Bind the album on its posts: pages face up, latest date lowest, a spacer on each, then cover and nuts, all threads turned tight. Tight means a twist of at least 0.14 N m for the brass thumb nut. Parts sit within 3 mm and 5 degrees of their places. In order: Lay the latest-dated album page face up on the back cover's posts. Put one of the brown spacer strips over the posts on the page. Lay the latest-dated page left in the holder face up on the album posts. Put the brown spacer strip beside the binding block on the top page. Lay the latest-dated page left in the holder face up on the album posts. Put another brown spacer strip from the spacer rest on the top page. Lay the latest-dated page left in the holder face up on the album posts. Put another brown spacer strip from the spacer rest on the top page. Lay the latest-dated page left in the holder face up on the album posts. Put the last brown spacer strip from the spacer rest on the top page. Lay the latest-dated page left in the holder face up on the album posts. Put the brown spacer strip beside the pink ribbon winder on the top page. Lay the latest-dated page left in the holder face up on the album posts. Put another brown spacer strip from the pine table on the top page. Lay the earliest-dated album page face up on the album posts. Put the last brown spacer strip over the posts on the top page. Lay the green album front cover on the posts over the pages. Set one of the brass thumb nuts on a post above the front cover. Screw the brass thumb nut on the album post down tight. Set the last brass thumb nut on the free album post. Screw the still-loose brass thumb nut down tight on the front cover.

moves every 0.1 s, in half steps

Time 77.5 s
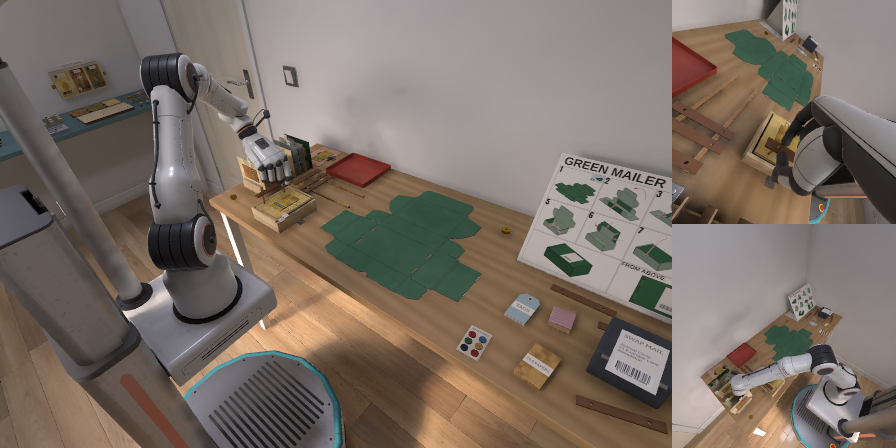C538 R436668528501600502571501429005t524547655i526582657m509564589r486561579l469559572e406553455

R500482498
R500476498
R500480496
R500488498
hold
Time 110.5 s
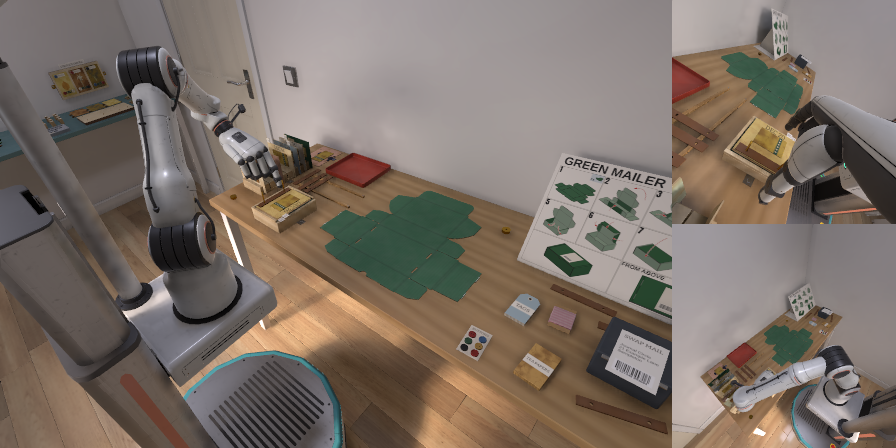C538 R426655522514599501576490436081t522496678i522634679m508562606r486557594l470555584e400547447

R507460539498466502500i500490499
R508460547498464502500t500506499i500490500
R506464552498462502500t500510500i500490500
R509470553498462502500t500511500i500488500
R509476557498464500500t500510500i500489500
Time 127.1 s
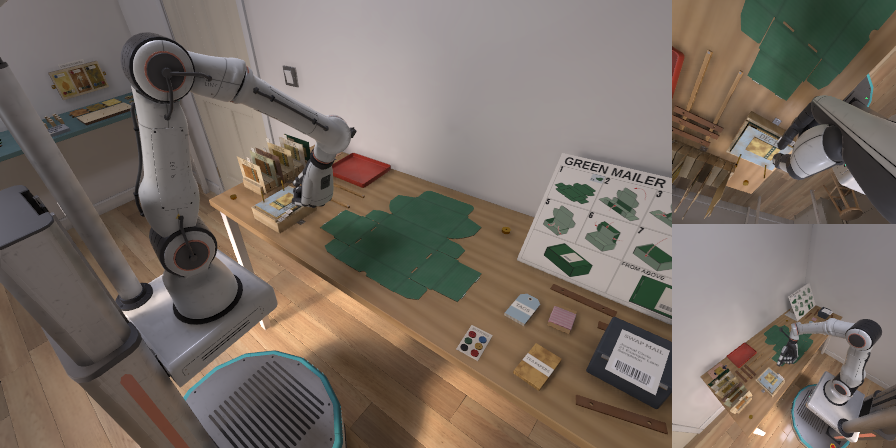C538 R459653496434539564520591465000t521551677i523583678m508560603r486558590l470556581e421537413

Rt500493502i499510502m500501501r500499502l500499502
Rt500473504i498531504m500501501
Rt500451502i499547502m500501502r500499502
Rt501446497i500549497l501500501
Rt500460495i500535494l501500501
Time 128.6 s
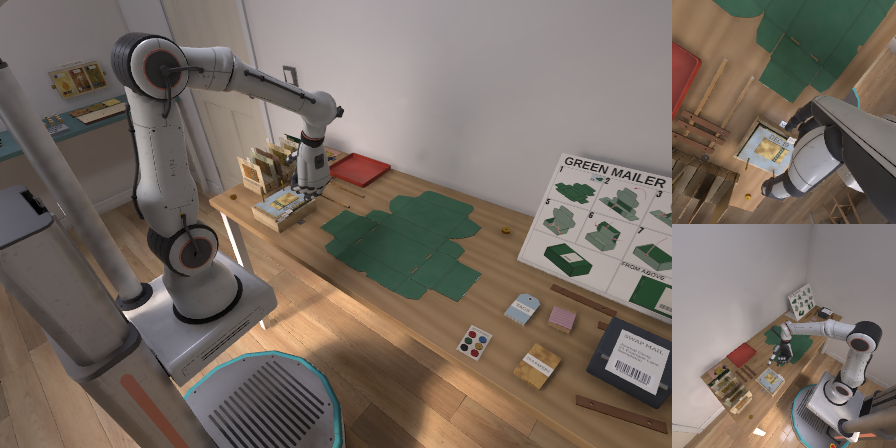C538 R458650507441558556535581453072t521503677i522632678m508562605r486557594l470555584e418537415

R493490561481496474500t500512500i500488500
R493494561481496476500t500512500i500489500
R493500561481498476500t500510500i500490500
R492504563481498476500t500509497i499489496
R491510561481498476500t500508491i500489491
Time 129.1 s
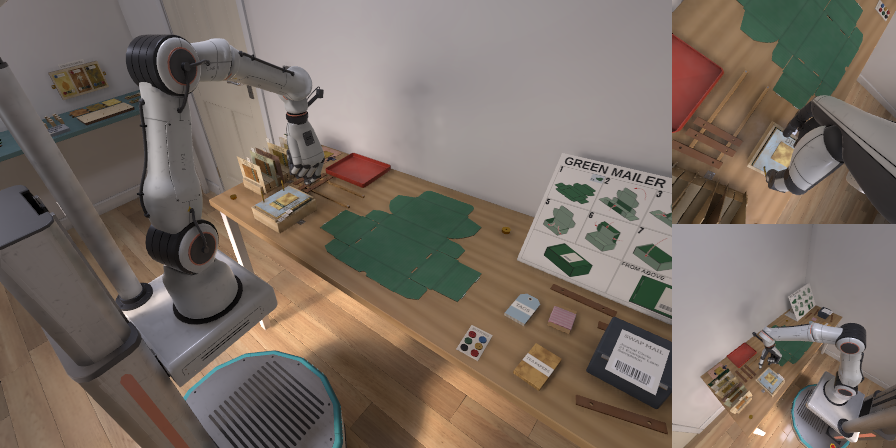C538 R457651523455580540554560441045t521521675i521613676m508562605r486557594l470555584e419539426

R491514560481498476500t501509484i501489484
R493518557481498476500i502489483
R493522555481498476500t500503491i502489488
R492528553481496476500t501507493i501490495
R490532552481496474500t502512494
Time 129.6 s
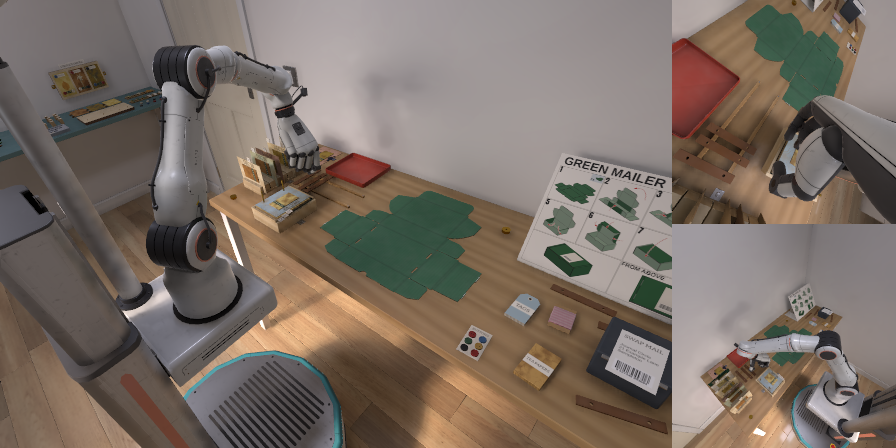C538 R456658538475594522566533433025t523533657i524595657m508562605r486557594l470555584e419548446

R492536547483498476500t501505498i501496498m500500499r500500499
R491542545483498478500t500497499i501498499m500500501r500501500
R493554543488498483500t500499499i500499500m500500501r500500501
R495564539493498489500t500499500m500500501r500500501
R498570532495498495500t501508497i501492497m500500497r500500497l500501498
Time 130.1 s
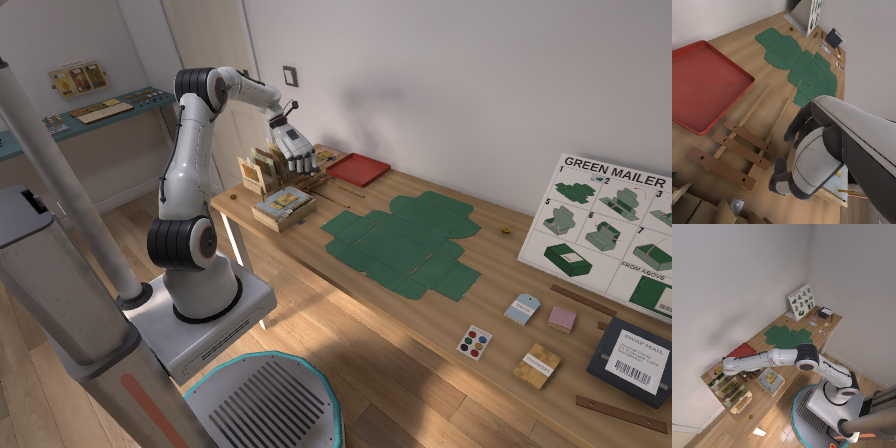C538 R454673549491599508571512431021t524535655i524593657m509561606r486557594l470555584e417564467

R499568526500500498500t501504500i500499500m500501500r500500499l500500501
R500554516t500505499i500498499m500501500l501500500
R499536508t500501501i499504502m500500502l500500501
R500514502m500500501r500500501
hold
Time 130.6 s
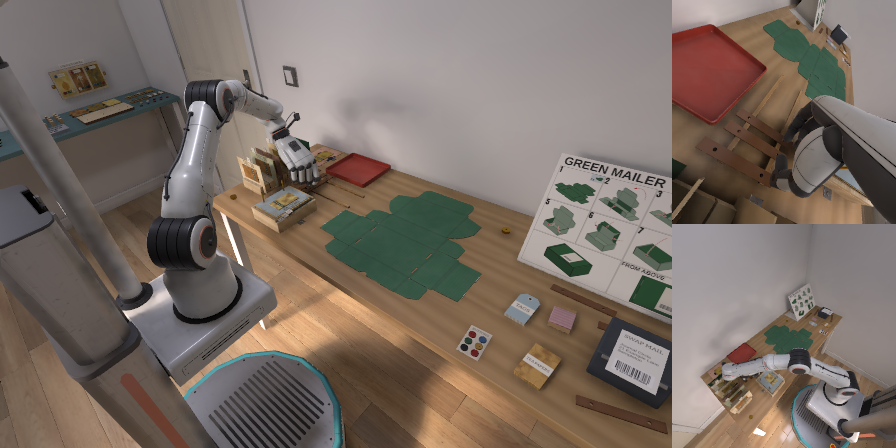C538 R454684553491599508571512431015t524541655i524593657m509562605r486557594l469555584e417573474

hold
hold
Rl501500500
hold
hold
R502498496
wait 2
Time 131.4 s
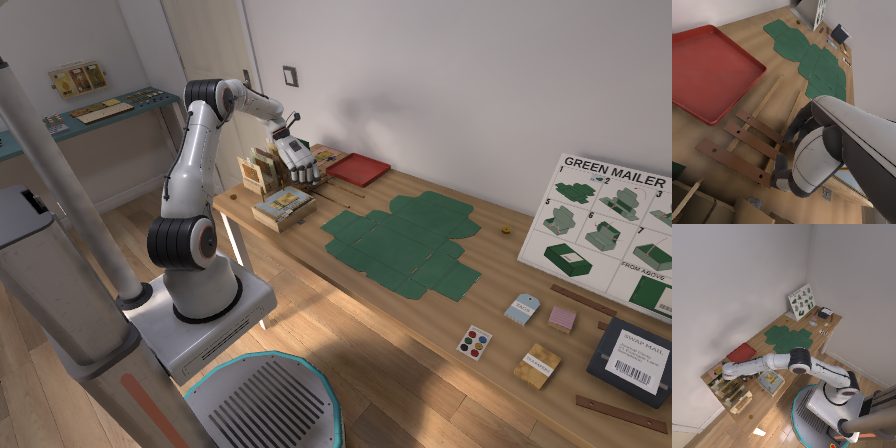C538 R454684553491599508571512431016t524541655i524593657m509562606r486557594l470556584e417572473

hold
R498500498
R496504497
R496508497
R496508497
R498508498
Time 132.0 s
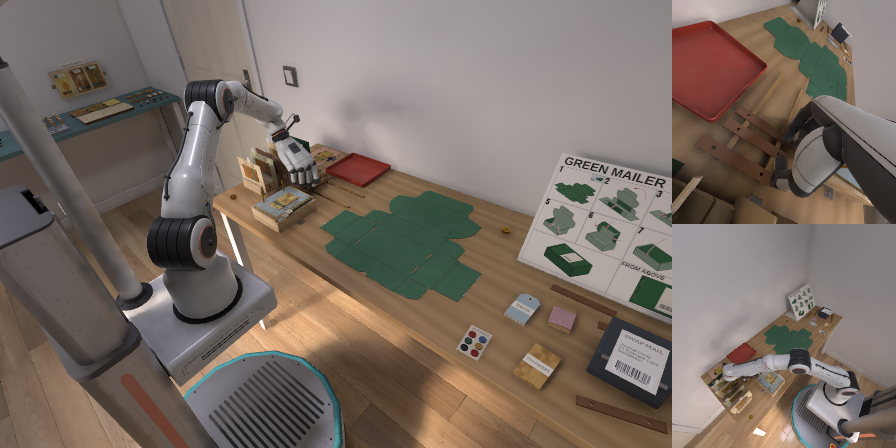C538 R453686553491599508571512431016t524541655i524593657m509562606r486557594l470556584e417573474

R498508498
R498510498
R498510496
R500510496
R500496498
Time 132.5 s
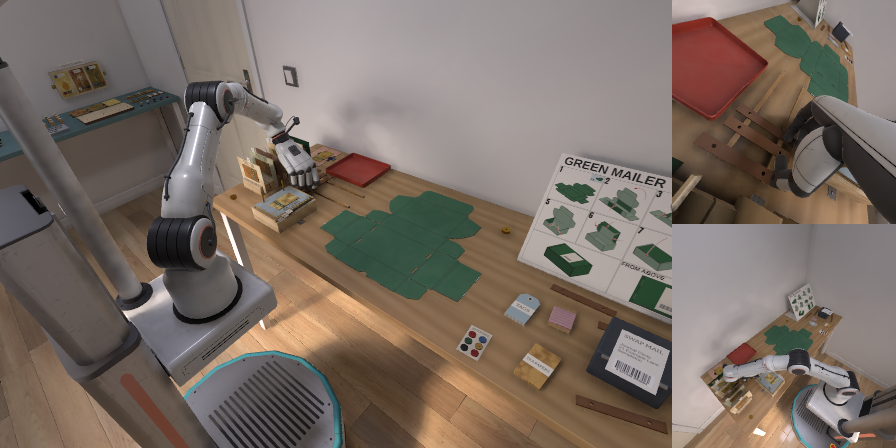C538 R453688553491599508571512431015t524541655i525592656m509562606r486557594l470556584e417573474

hold
R500498498
hold
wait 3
R502500498
R504502502
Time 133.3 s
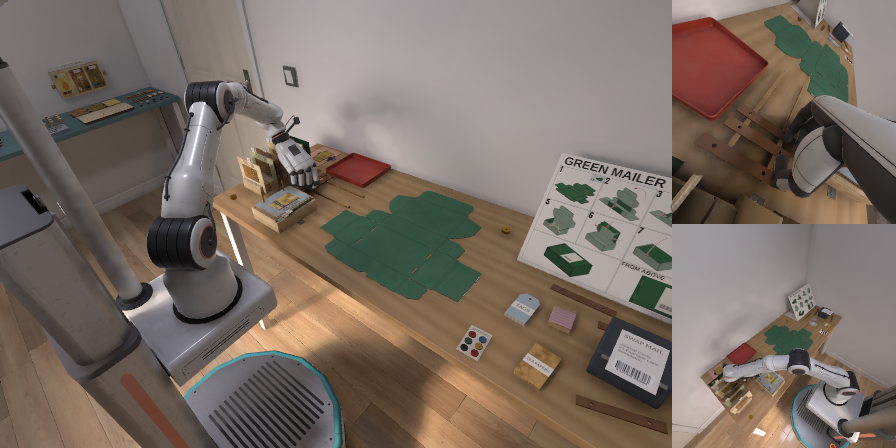C538 R453688553491599508571512431015t524541655i524592656m509562606r486557594l470556584e417573474

R507502505
R511502505500498500500
R515502494
R516502484
R515500478
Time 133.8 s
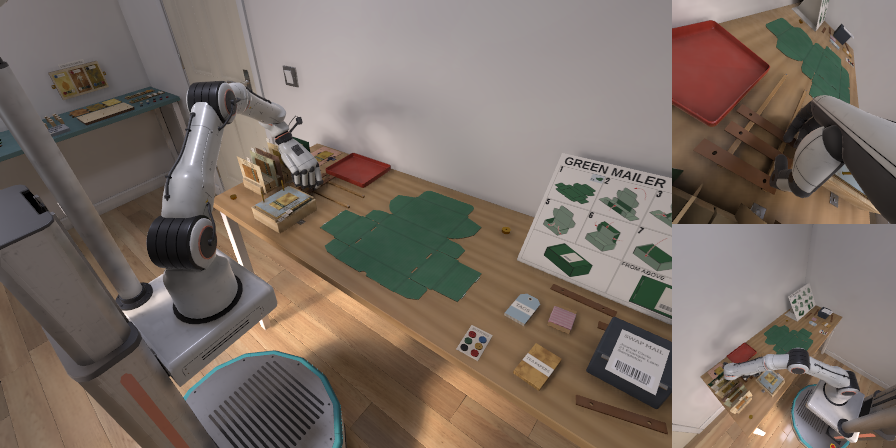C538 R456688552491599508572512432015t524541655i525591656m509562605r486557594l470556584e418574474

R512500482
R507500489
Ri499502501
Ri499502501
Ri499503501
R502498496
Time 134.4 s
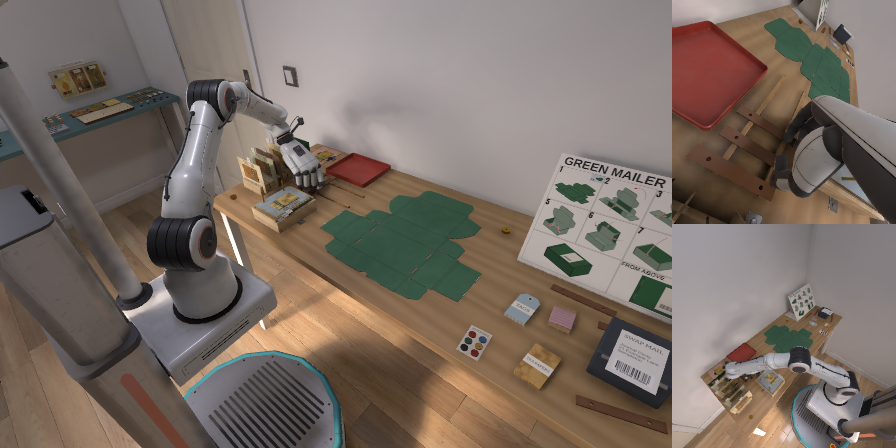C538 R458688551491599508572512432015t524541655i524592656m509562605r486557594l470556584e419572473

R502488496
R502482496500502500500
R505484493498502496500i500499500
R511492489495500495500
R516494484493500491500
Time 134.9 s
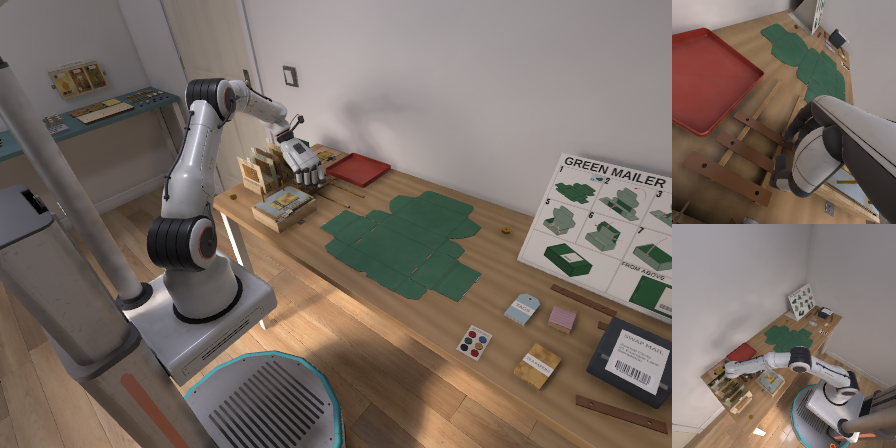C538 R460685549494600506572508431016t524540655i524593657m509562606r486557594l470556584e419572473

R520492481491500489500
R516492484491500491500
R511494489493500495500
hold
hold
hold
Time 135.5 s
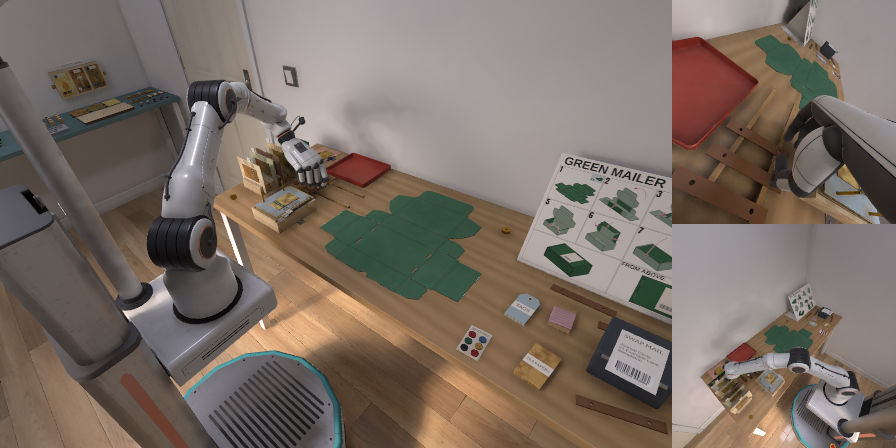C538 R463684546500600500572500431016t524540655i524593657m509562605r486557594l470556584e419573473

R500500498
R500504496500498498500
R501508494498496496500
R501508494498496496500
R500508496498496496500
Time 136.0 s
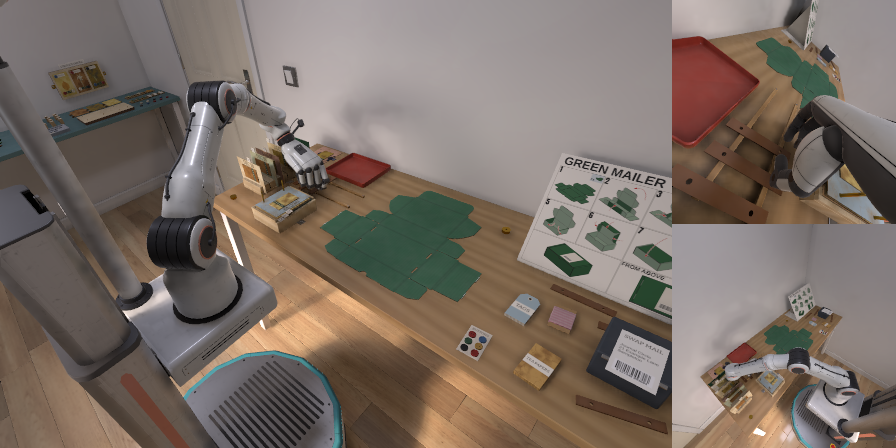C538 R463686546502600498574497433016t524540655i524593657m509562605r486557594l470556584e418573474

R500510496498496498500
R500512496
R502510496
R500508498
R500508498
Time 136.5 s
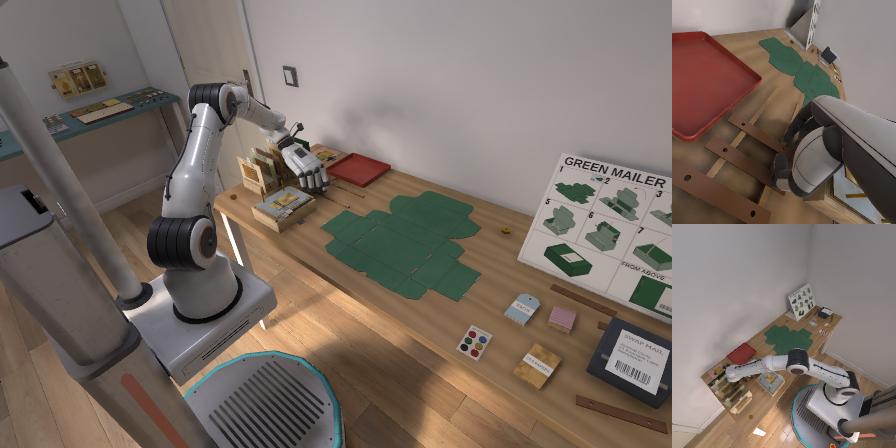C538 R463689545502600497575496434016t524541655i524593657m509562605r486557594l470556584e418575475

R500508498
R500498498i500499500
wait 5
R502498496
hold
R500500498
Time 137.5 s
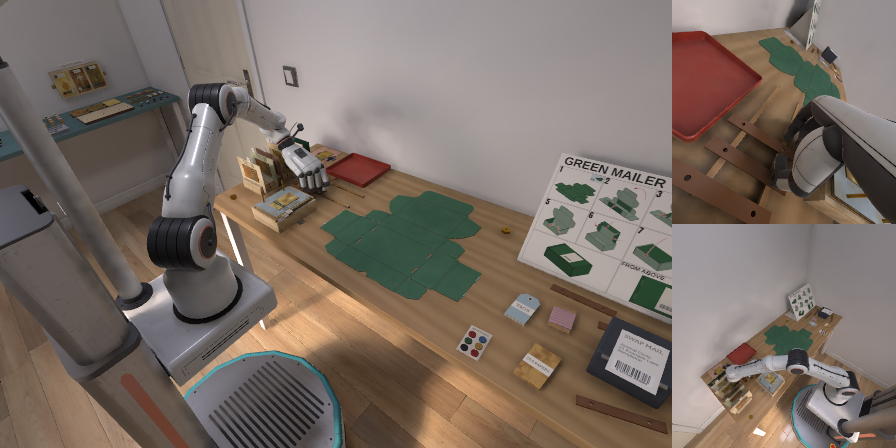C538 R463689545502600498575497434015t524541654i524593657m509562605r486557594l470556584e418575475

R500502498t500502500i500497500
Rt500504500i500495500
hold
Rt500503500i500495500
Rt500502500i500495500
Rt500502500i500495500
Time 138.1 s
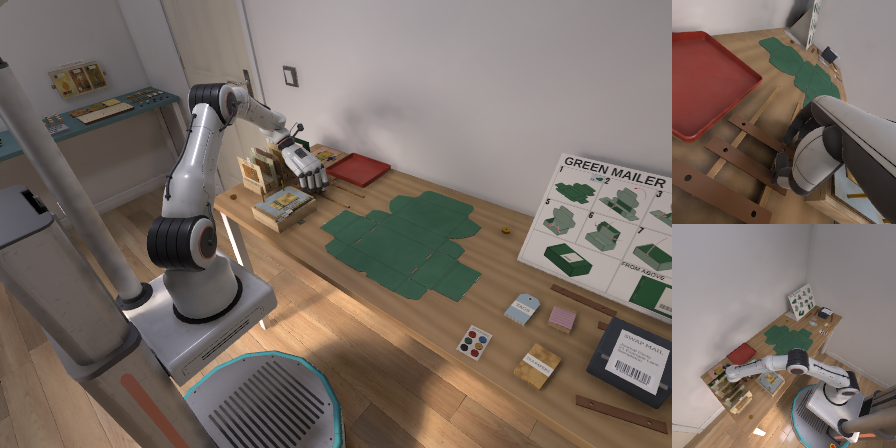C538 R463689545503600498575497434008t524545654i525587657m509562605r486557594l470556584e418575475

Rt500503500i500495500
Rt500503500i500495500
Rt500503500i500495500
Rt500499500i500499500
Rt501503499i501496498m500500498r500500498l500500499
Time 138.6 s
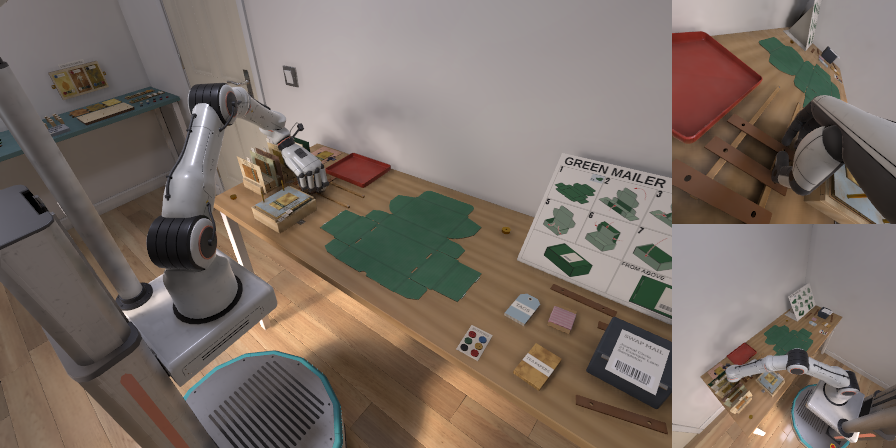C538 R463689545503600498575496434004t524547655i525583657m509562605r486557594l470556584e418575475

Rt501508497i501492496m500499495r500500496l500500496
Rt502511495i502489494r500500496l501500496
R500492498m500500495r500500496l501501496
R500480498t501512495i502488494m500500495r500500496l501501496
R500458498r500500496
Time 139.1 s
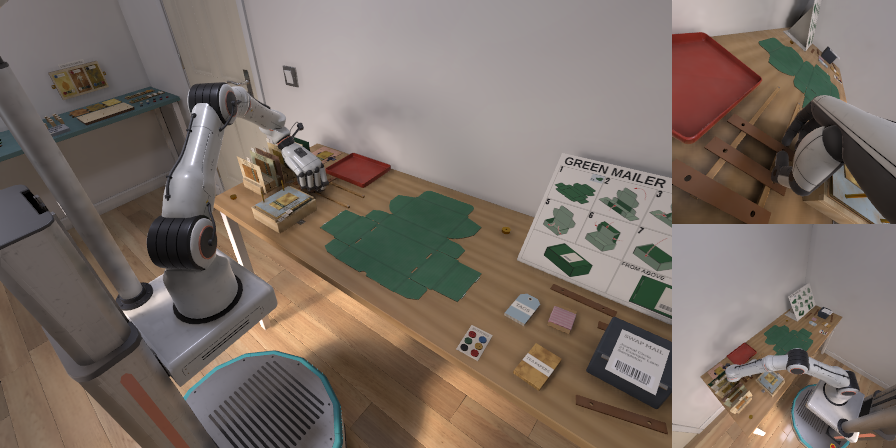C538 R463688545502600498575497434004t525547655i526582656m509561598r486557588l470556579e418574475

R500448496m500500496r500501496l500501497
R500464496m500500496r500501496l500501497
hold
Rt502513494m500501496r499501496l500501497
hold
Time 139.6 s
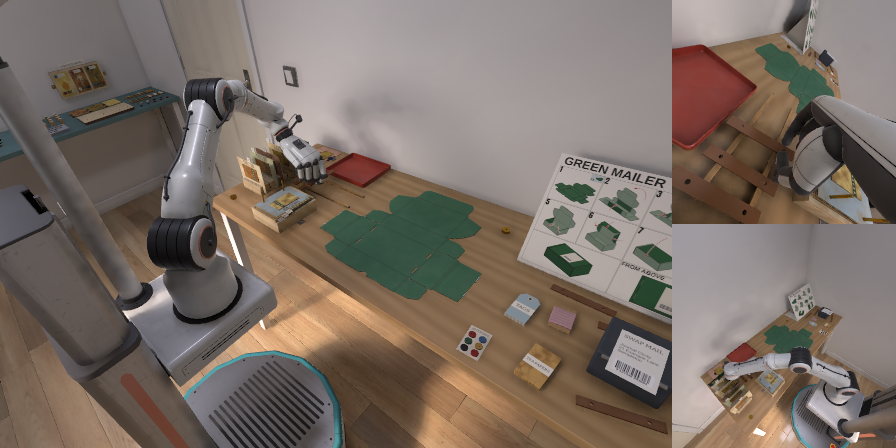C538 R463681545502600497575497434004t524547655i526582656m509561592r486558582l470558574e418571473

R500496498
R497484494m500502498r500502498l500501499
R493470491502500500500
R484448484
R477432477502502500500
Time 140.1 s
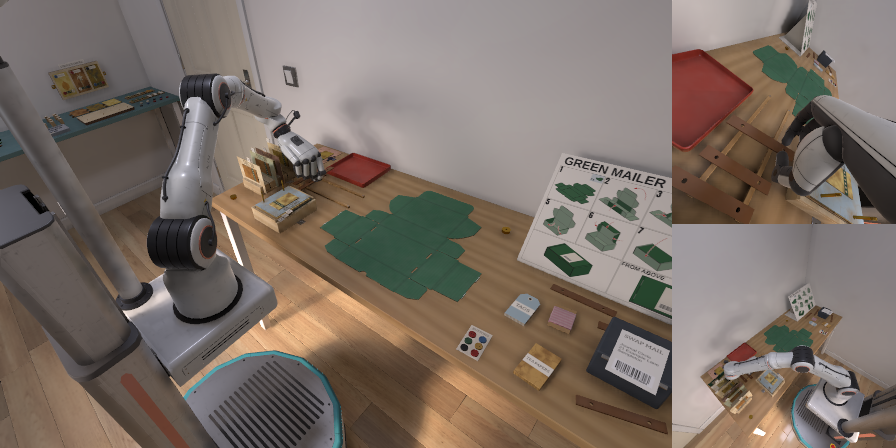C538 R461675544503600498575497434005t524547655i526582656m509564589r486560580l469559572e416567469

R466424468
R457426461500502500500
R446436452500504500500
R439448447
R432462442500502502500
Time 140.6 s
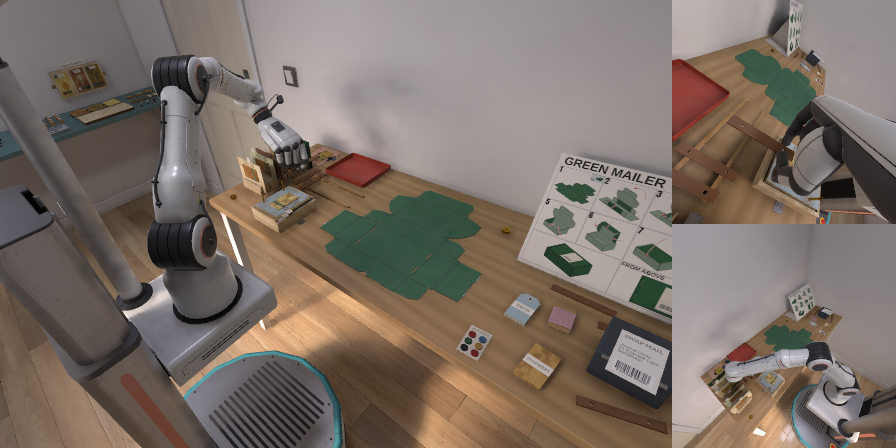C538 R449657533503600500573498432005t524547655i526582656m509564589r486560580l469559572e410553456

R428476436500502502500
R428496436500504502500
R428512438
R437528445500502500500
R446536452
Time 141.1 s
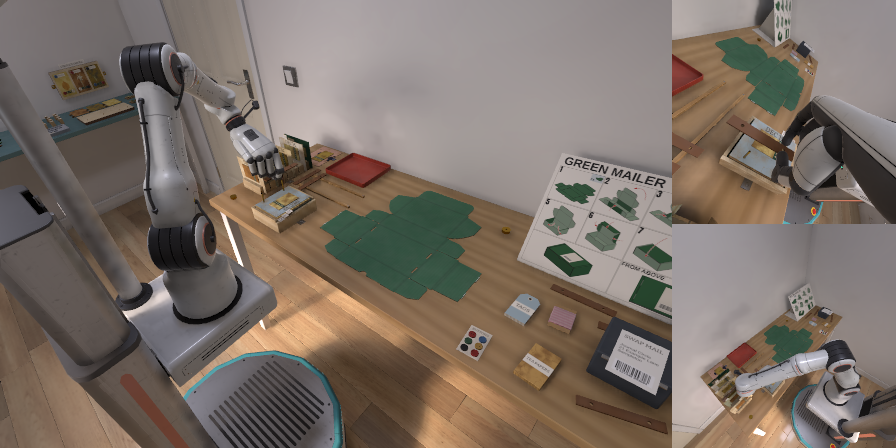C538 R430657518503600502572499431005t524547655i526582656m509564589r486560580l469559572e404545443

R464534466500502502500
R479524480
R491512489
hold
hold
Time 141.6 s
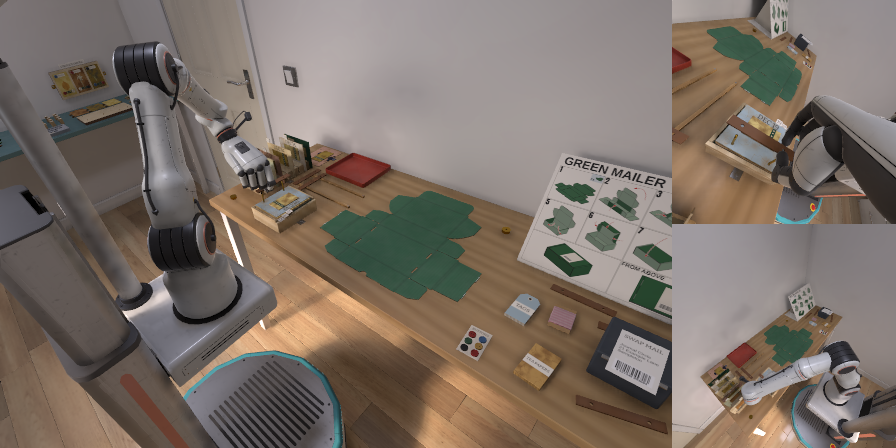C538 R424663513503600503571500430005t524547655i526582656m509564589r486560580l469559572e402544442

hold
R500500500
R497500504
R493500505498500502500
R493502505
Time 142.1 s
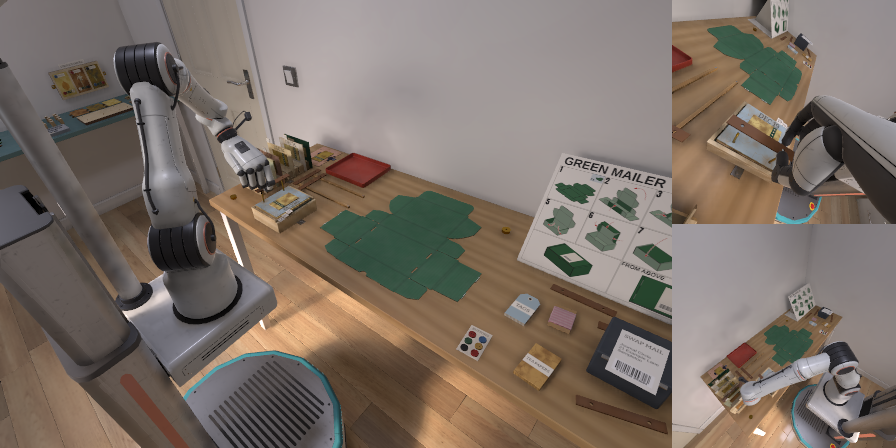C538 R423663514502600502571500430005t524547655i526582656m509564589r486560580l469559572e402545443

R493502505
R493502505
R495502505
R497504504
R498506500
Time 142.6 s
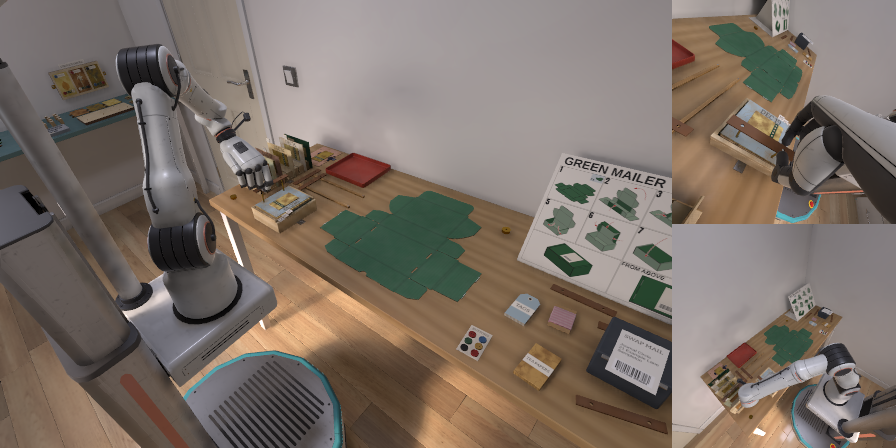C538 R421664516501600501571500430005t524547655i526582656m509564589r486560580l469559572e401546445

R502506496
R503506496
R503504496
R503506496
R503506496
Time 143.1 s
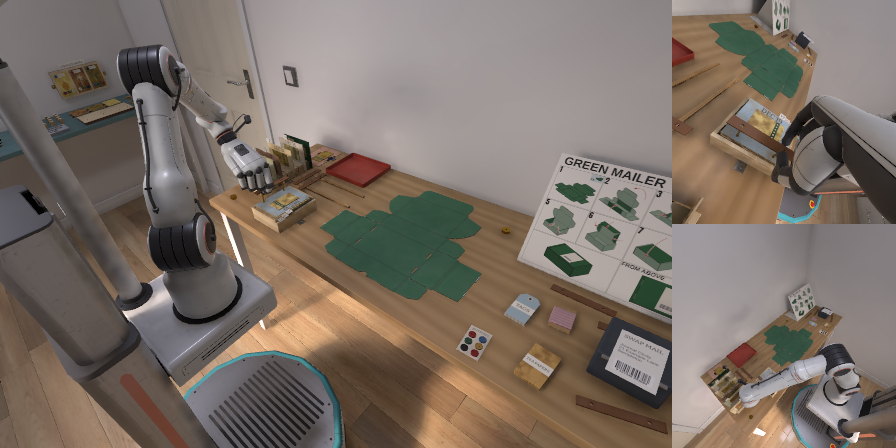C538 R422666515501600501571500430005t524547655i526582656m509564589r486560580l469559572e401546445

R502506498
R500506498
R500506498
R500506498
hold
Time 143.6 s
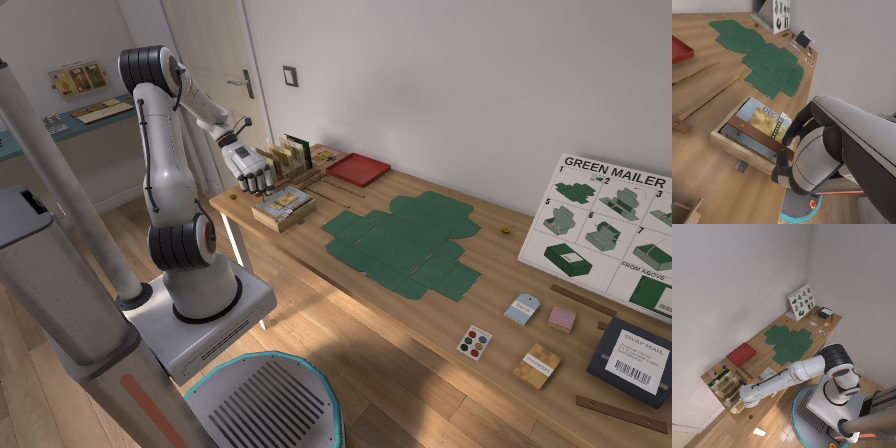C538 R422668515501600501571500430005t524547655i526582656m509564589r486560580l469559572e401547446

Ri502489495r499501500
hold
hold
R500506498
R500514498498500502500
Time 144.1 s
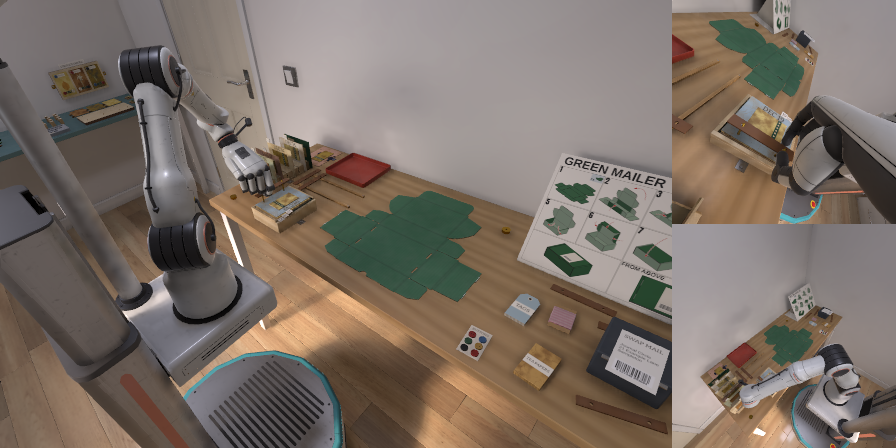C538 R422669515501600502571500430005t524547655i525582657m509564589r485560580l469559572e401547447

R500526498
R500530498
R500526498
R500518498
hold
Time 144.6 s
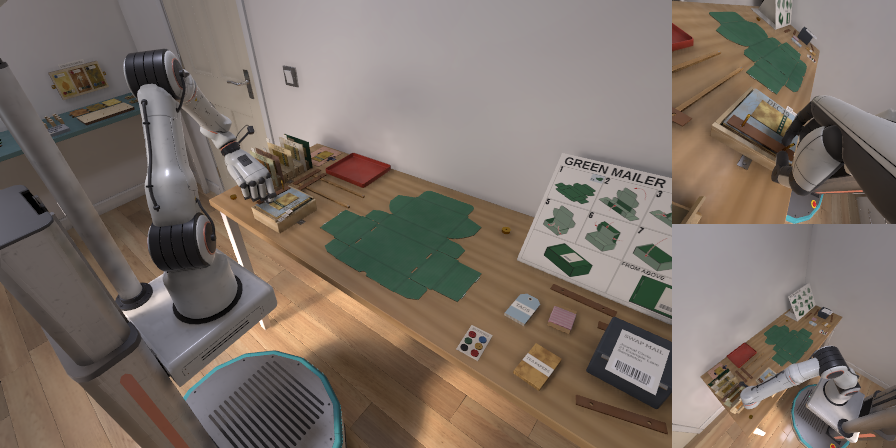C538 R421676515501600500571500430005t524547655i525582657m509564589r485560580l469559572e401549451

Rt501510495i502491496
Rt500503499i500497499
Rt500499500i500501500
Rt500498500
Rt500497500i500503500
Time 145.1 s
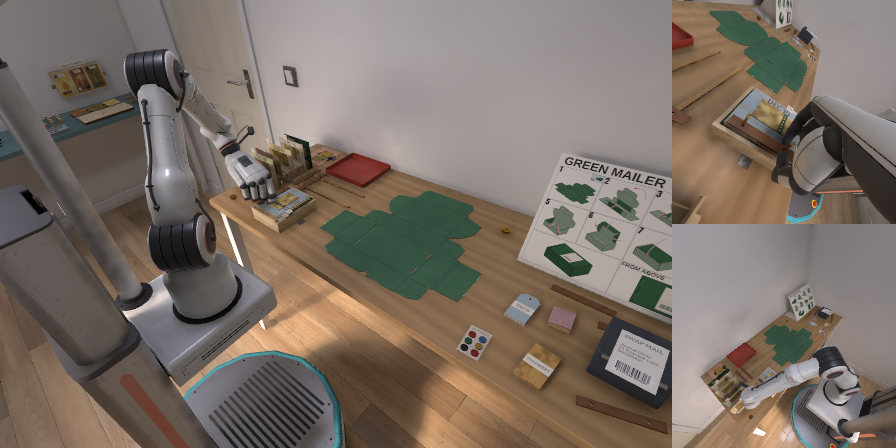C538 R421676515500600501571500430006t524547655i526583657m509564589r485560580l469559572e401549451

Rt500495500i499506500m500499504r500499502l500499502
Rt500495500i499508500m500499508r500498506l500500504
Rt500497500m500499508r500498505l501498506
Rt500499500m500500509r500498509l502497508
Rm500499508
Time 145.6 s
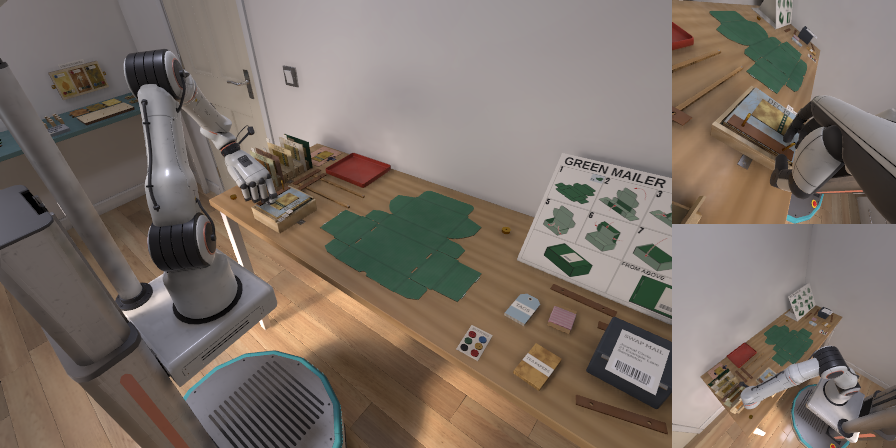C538 R421676515500600501571500430015t524541655i525591657m509563598r485558587l469557579e401549451

Ri500500499m500499507r500499506l501498504
Rm500500503l500500503
Rm500500502r500500503
R502490498
R502478498
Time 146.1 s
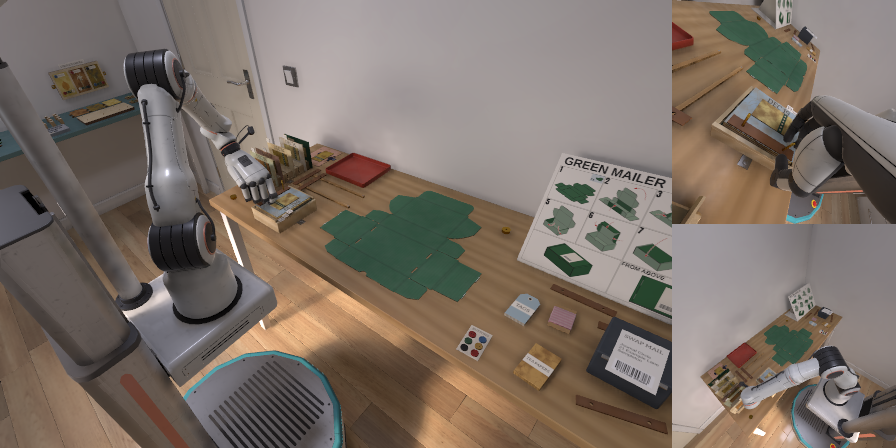C538 R421675515500600501571500430014t524541655i525591656m509562605r486557594l469556584e401549450

R500452498
R500432498
R502434498
R502450498498500500500
R500474498
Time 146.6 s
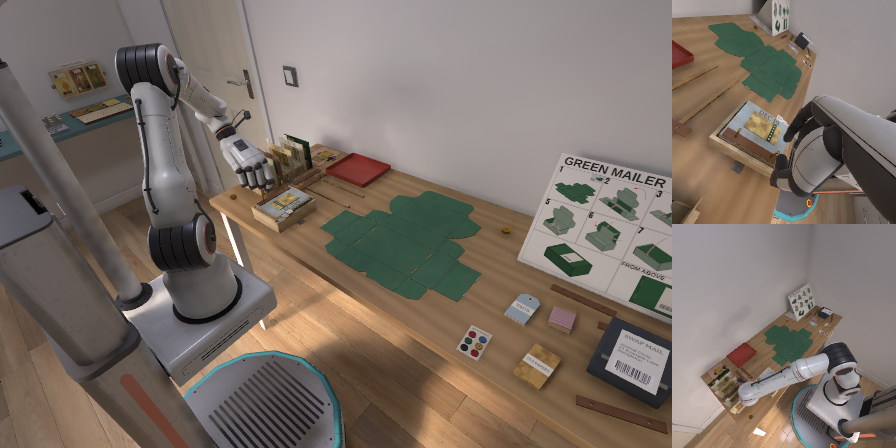C538 R422661515500600501571500430014t524541655i525591656m509562605r486557594l469556585e402545443

hold
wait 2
R502498498
hold
Rt500499501i499502503
Rt500491511i497514514
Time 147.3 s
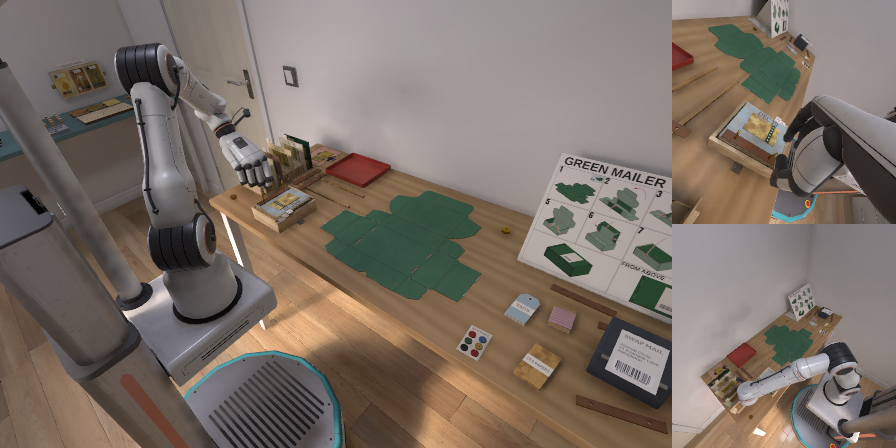C538 R422660515500600500571500430014t524541655i524592657m509562605r486557594l469556585e402545443

Rt500473521i496534521
Rt501456520i496547516
Rt499459510i501538505
Rt497471500i502519499
Ri501507498
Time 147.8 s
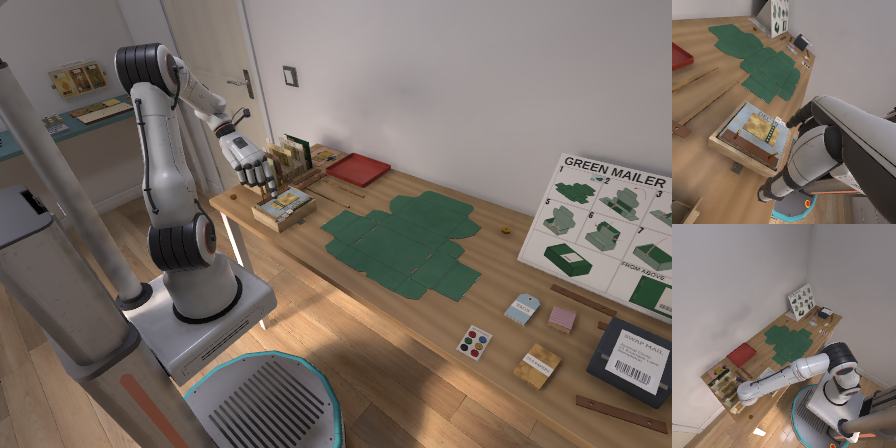C538 R422660515500600500571500430092t523491677i521645677m509562606r486557594l469556585e402545443

Rt498494498i500503499
hold
hold
hold
hold
hold
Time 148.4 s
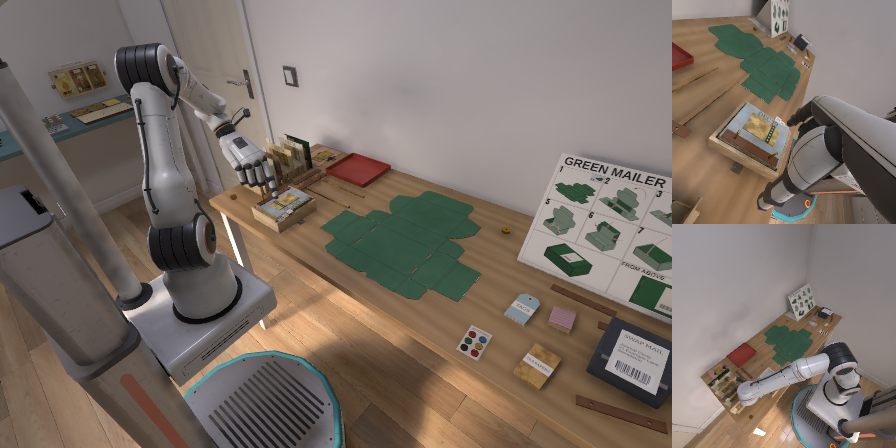C538 R422660515500600500571500430099t521485675i521648676m509562606r486557594l469556585e402545443

R500494500500494500500t500507502i500491502
R498488504500488500500t500513502i500486502
R497480508500480500500t500516501i500483501
R496476515500472500500t500511500i500488500
R492474519502466500500t500509499i500489500
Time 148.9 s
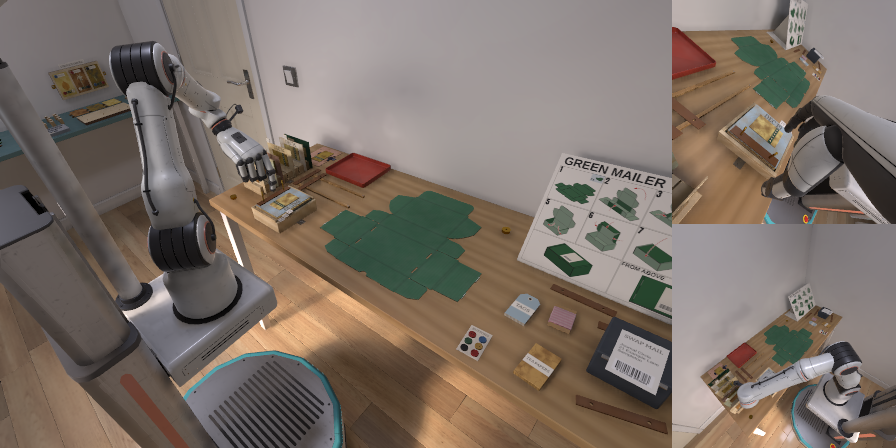C538 R421656518500600500583500444072t521502677i522629678m509562606r486557594l469556585e401544441

R491474523502464500500t500510500i500487500
R491476527500464500500t500512500i500488500
R491480529500464500500t500512500i500488500
R491482529502464500500t500510500i500488500
R491484529502464500500t500510500i500488500
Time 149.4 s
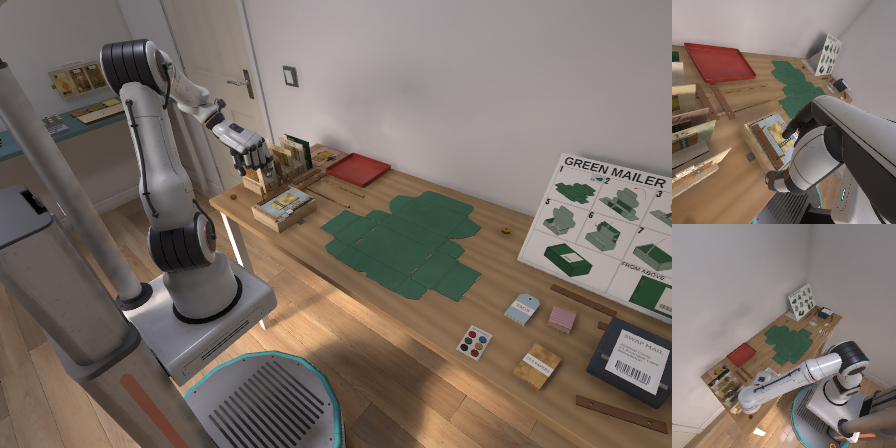C538 R418650526500600500597500476046t521518677i522608678m509562606r486557594l469556585e400542436

R490486531502464500500t500510500i500488500
R490488531502466500500t500510500i500488500
R490488531500464500500t500510500i500488500
R490490531500464500500t500510500i500488500
R490492533502464500500t500511500i500487500
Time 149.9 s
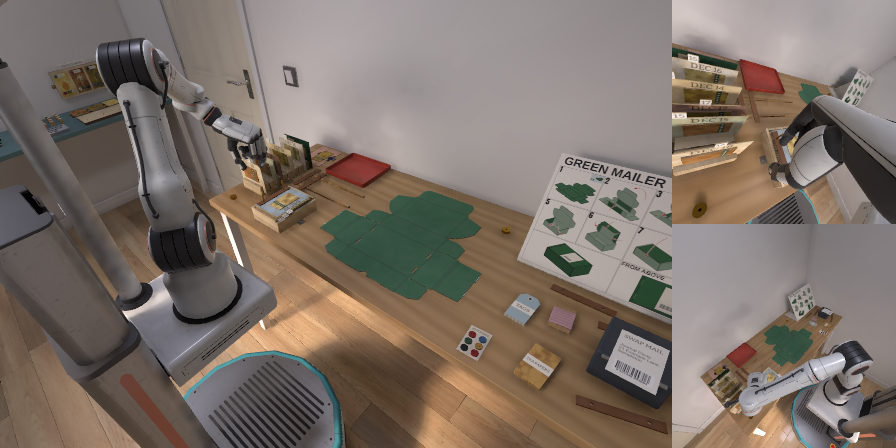C538 R415648535500600499600500509021t521534677i522590678m509562606r486557594l469556585e399541434

R490492533502464502500t500511500i500492500
R490492531502464502500t500511500i501494500
R490492531502464500500t500512500
R490494531502464500500t500502499i501495499m500500499r500500499
R490496533502464502500t501507498i502490497m500500497r500501497l501500497
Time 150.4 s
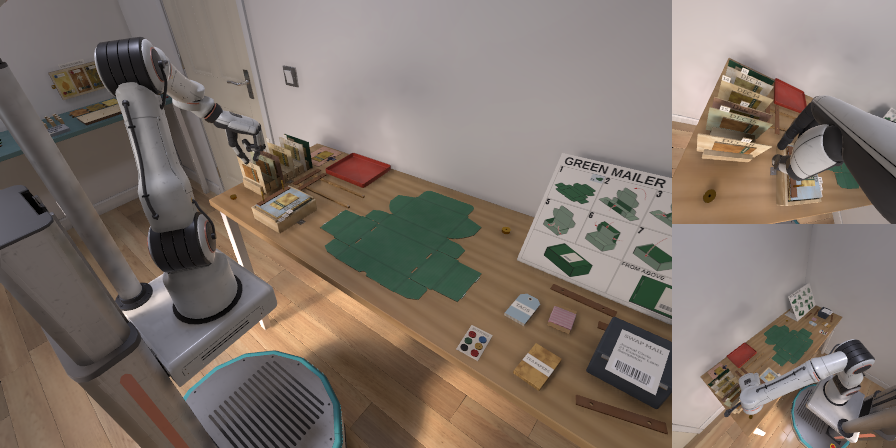C538 R412646545500600499590500543002t521548676i523580678m509562605r486557593l469556584e400540432

R490496533502464502500t500503500i499500500m499500500r501500500l501500500
R490496533504466502500t500507499i500496499m499500500r500500499l501500500
R490496531504468502500t501511497i501492497m500500496r500500497l500500497
R491498527502470502500t500499500i500502500m500500501r500500501l500500501
R494498521502476500500i499507502r500500502
